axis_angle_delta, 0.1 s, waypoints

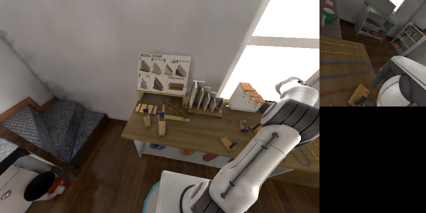R 516 -519 139, 2 0 -100, -69 -73 -1, 21, tips 21 37 177, 21 96 178, 9 62 105, -14 57 94, -30 56 85. Base. Camera 21 169 719, 69 13 -71, 18 -98 0

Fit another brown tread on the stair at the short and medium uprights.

position: -0.4 -0.2 -1.4; rotation: 0.03 0.13 -0.99 5.1; gripper: 2.2; thumb: 0.0 0.0 0.0; index: 0.0 0.1 0.1; middle: 0.0 0.0 -0.1; ring: 0.0 0.0 -0.1; little: 0.0 0.0 -0.1
base: 0.0 0.0 0.1
